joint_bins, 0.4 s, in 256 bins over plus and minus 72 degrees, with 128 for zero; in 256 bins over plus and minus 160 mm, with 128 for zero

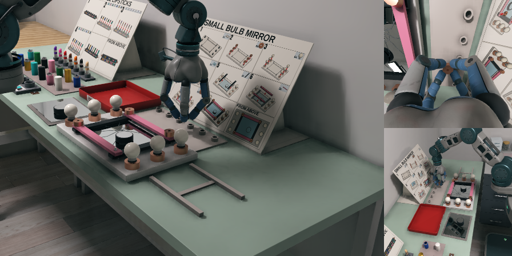R joints -4 22 43 86 0 53 22, 651 -128 60, -2 0 -100, 77 -64 -1, 20, tips 0 -19 157, 19 0 157, 0 20 157, -20 0 157. Torso joints 590. Camera -69 -1047 501, 58 72 -38, 79 -62 4

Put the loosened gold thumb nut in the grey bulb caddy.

128 127 136 127 128 121 128 9 128 128 128 128 128 128 128 128 128 128 128 128 128
